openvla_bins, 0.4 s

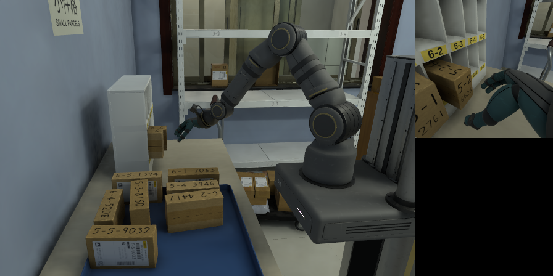R -110 -6 1141, -68 73 9, -23 -33 91, 58, tips 13 4 105, 18 74 105, 3 74 105. Base. Camera 527, 1 -94 -34

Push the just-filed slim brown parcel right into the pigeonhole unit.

101 132 120 129 114 122 181 128 128 128 128 128 128 128 128 128 128 128 128
